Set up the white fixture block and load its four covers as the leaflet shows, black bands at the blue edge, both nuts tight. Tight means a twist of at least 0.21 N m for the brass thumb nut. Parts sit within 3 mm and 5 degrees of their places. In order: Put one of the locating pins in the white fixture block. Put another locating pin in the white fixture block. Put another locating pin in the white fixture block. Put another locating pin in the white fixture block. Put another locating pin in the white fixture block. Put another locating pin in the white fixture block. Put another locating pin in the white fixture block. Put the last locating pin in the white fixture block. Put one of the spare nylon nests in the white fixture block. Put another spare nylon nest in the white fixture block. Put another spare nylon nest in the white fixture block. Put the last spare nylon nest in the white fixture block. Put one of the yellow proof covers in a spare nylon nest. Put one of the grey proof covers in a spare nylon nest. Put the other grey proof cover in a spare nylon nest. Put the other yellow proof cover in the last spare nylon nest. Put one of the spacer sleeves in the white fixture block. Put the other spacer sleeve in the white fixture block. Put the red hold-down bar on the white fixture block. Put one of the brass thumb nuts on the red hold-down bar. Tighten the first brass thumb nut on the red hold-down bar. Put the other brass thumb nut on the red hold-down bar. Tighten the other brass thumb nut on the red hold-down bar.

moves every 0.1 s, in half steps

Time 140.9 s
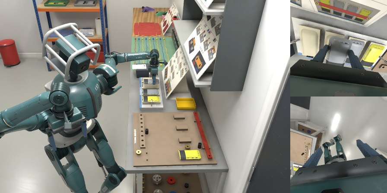C534 R430677430500600500419500441110e364656425 L519752668500600499502499400065e445703659

L491538527
L495526509
L500514502
hold
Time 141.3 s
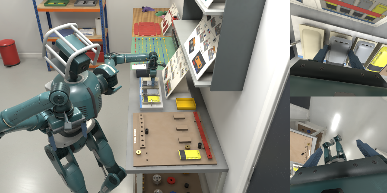C534 R430677430500600500419500441110e364656425 L518758672500600500502500400065e444704659

hold
L500498498
L500500498
L500506500500500498500
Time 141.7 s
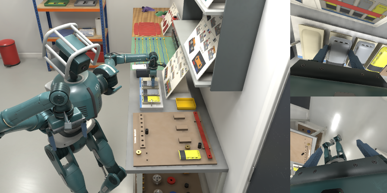C534 R430677430500600500419500441110e364656425 L518758672500600500502500400065e444704659

L500512500500498496500
L500514500
L500516500498500498500
L500516500e496514498
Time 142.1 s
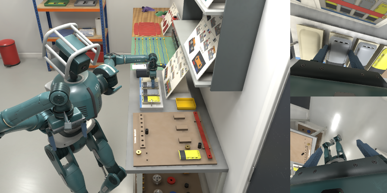C534 R430677430500600500419500441110e364656425 L518761672502600500503500400065e443705659

L500512500
L500506500
L500502500
hold
hold
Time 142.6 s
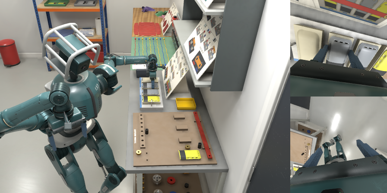C534 R430677430500600500419500441110e364656425 L518763672503600500502499400065e443706659

L500502500500500500514
L500502500500500500509
hold
hold
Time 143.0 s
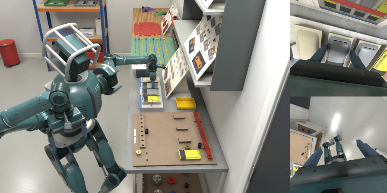C534 R430677429500600500419500441110e364656425 L518763671503600500502500400074e443706659

L500496502
L500484502
L503474492
L507470477
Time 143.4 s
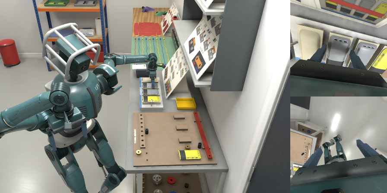C534 R430677430500600500419500441110e364656425 L518760671503600500502499400074e443705659

L514476451
L523482422e516498502
L530490403e530502502
L533494393e540504501
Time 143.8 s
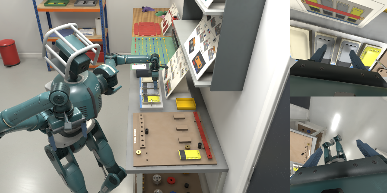C534 R430677430500600500419500441110e364656425 L522756657503600500502500400074e446705659

L533498391e550500500
L533500391e557498499
L533502391500498502500e567498496
L533500391e573494493
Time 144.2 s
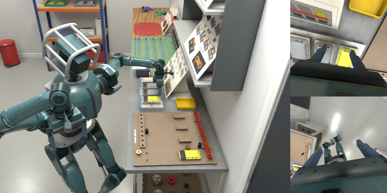C534 R430677430500600500419500441110e364656425 L529756634502600500503500400074e458704659

L533502391e576494489
L533502391
L533502391
L533502391
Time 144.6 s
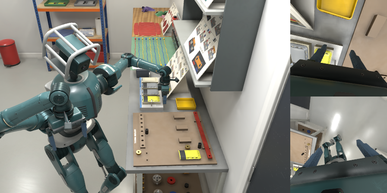C534 R430677430500600500419500441110e364656425 L536756614502600500503500400074e475702655

L535502391
L533502393
L533502391498500502500
L533500391
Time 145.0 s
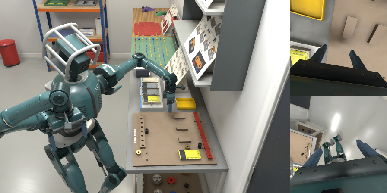C534 R430677430500600500419500441110e364656425 L544756589501600500503500400074e495697646

L533502391
L535502391
L535502391500500500503e575478412
L535500391e567478409
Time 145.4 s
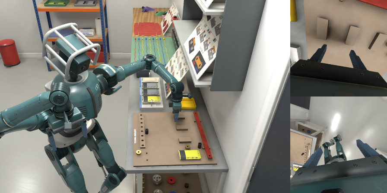C534 R430677430500600500419500441110e364656425 L551757566501600500503500400075e512693630

L533500391e560482404
L533502391500500500496e552490399
L533502393e544494396
L533502393e537498394
